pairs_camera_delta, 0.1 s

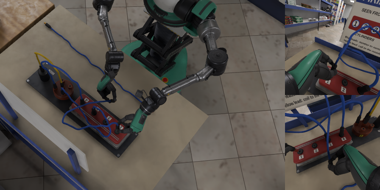R -144 21 1596, 38 75 53, -93 31 21, 3, tips 15 35 124, 15 60 127, 7 45 62, -10 44 55, -22 42 50. L -104 139 1483, -82 22 52, 1 -92 40, 4, tips 15 -34 124, 16 -62 126, 6 -45 63, -10 -44 55, -22 -42 51. Base. Camera 1559, 10 -40 -91

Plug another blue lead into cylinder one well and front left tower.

R: position x=+0 y=+0 z=+0 grip=-3 thumb thumb_x=+1 thumb_y=+16 thumb_z=-6 index index_x=+3 index_y=-20 index_z=-7 ring ring_x=+0 ring_y=+0 ring_z=+0 little little_x=+0 little_y=+0 little_z=+0 | L: position x=+0 y=+0 z=+0 grip=-4 thumb thumb_x=+1 thumb_y=-16 thumb_z=-5 index index_x=+3 index_y=+16 index_z=-5 middle middle_x=+0 middle_y=+0 middle_z=+1 ring ring_x=+0 ring_y=+0 ring_z=+0 little little_x=+1 little_y=+1 little_z=+0 | base forward=+0 left=+0 turn_left=+0.0
